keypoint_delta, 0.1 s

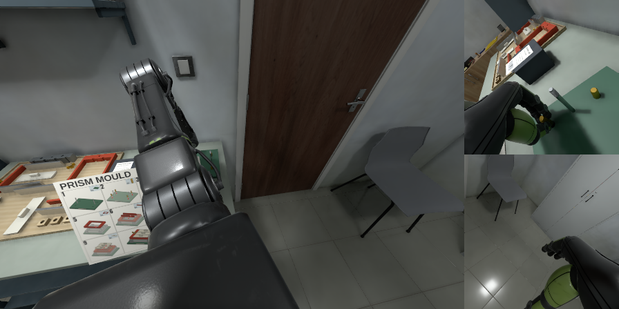R 438 220 -302, 0 100 0, 91 0 42, 96, tips 15 -12 123, 21 106 124, 4 106 125, -13 107 122, -28 104 102. L -302 585 519, -9 100 0, 99 9 11, 1, tips 15 -37 124, 24 -54 126, 6 -53 125, -10 -43 56, -22 -41 51. Base. Head 66 43. Camera 1431, 0 68 73, 100 0 0

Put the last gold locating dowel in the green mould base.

R500500499t500500500 L500500500496499499505499500t502485495i497512495m500506497r500500500l501500500 B500500500
